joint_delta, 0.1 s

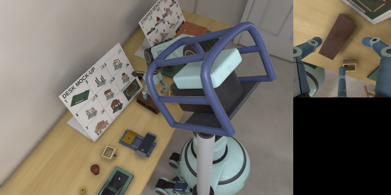R joints 25 2 126 10 44 63, 313 -138 103, 2 4 -100, -9 -100 -5, 95, tips 0 -56 147, 48 28 146, -48 28 147. Torso joints 226. Base. Camera -52 607 1167, 28 -52 -80, -88 -47 1

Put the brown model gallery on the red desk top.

R491506504506502539501t500500499i500500500m500500500 B500500500
